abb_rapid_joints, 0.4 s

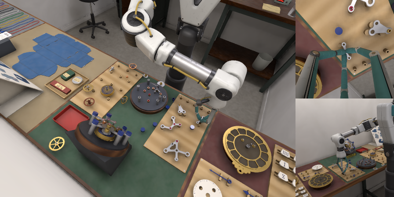R joints 66 -10 -95 76 -113 84 68, 338 248 899, 0 0 -100, -94 -35 0, 1, tips 0 -4 198, 8 5 199, -7 2 198. Torso joints 504. Camera 827 175 1547, -56 -25 -79, -50 86 8
MoveAbsJ [66.4,-9.7,-95.2,76.3,-112.6,83.6,67.8], vmax, fine, tool0;
g_MoveTo 1.0;
Set_thumb [0.0,-4.3,198.0];
Set_index [7.8,4.7,199.0];
Set_middle [-6.9,2.2,198.3];
Set_torso [504.3];

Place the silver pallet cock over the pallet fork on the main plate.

MoveAbsJ [67.0,-9.6,-94.8,77.1,-112.2,84.3,68.2], vmax, fine, tool0;
g_MoveTo 0.0;
Set_thumb [0.0,3.7,195.0];
Set_index [-4.7,-2.5,193.9];
Set_middle [5.3,-3.1,193.4];
